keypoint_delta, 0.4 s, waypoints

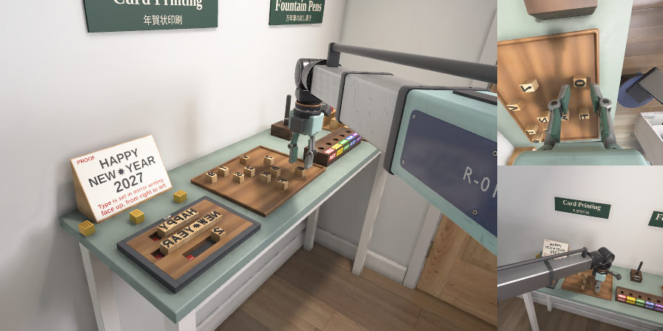R 158 380 812, 0 100 0, 75 0 -66, 36. Base. Camera 434, 2 44 90, 100 -5 0

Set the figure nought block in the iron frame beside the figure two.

R501520500498500501499501502 B500500500
